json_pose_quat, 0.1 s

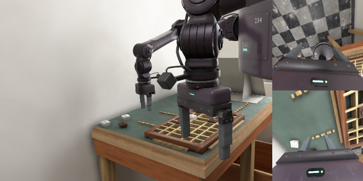R 493 -329 110, -1 1 -100, -42 91 1, 49. L 477 373 237, 0 0 -100, 31 -95 0, 110. Base. Camera 655 824 462, -10 -97 -22, -99 12 -8
{"right": {"position": [0.493, -0.329, 0.110], "rotation": [0.002, 0.213, -0.977, -0.003], "gripper": 0.049}, "left": {"position": [0.477, 0.373, 0.237], "rotation": [0.000, 0.987, 0.158, -0.002], "gripper": 0.110}, "base": [0.000, 0.000, 0.000]}

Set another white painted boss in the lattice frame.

{"right": {"position": [0.532, -0.365, 0.107], "rotation": [-0.001, 0.174, -0.985, -0.001]}, "left": {"position": [0.477, 0.372, 0.236]}}
